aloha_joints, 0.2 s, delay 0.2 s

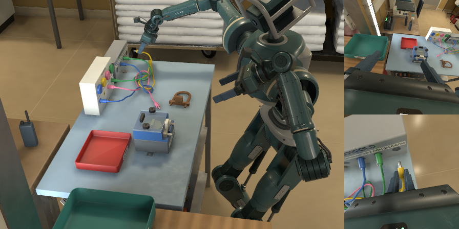R joints 26 98 -44 82 -87 47 16, 413 -667 79, 42 -20 -89, -44 -90 0, 14. L joints 62 73 8 140 -78 95 32, 315 252 402, 78 -35 -51, -47 -88 -12, 110. Torso joints 384. Base. Camera 718 1364 1189, -17 -78 -60, -97 25 -4
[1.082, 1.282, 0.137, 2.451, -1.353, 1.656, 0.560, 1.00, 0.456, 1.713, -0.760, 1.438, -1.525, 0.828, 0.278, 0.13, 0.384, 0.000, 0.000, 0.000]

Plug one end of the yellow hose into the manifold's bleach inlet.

[1.082, 1.282, 0.136, 2.451, -1.353, 1.655, 0.561, 1.00, 0.453, 1.692, -0.757, 1.422, -1.537, 0.828, 0.265, 0.00, 0.384, 0.000, 0.000, 0.000]
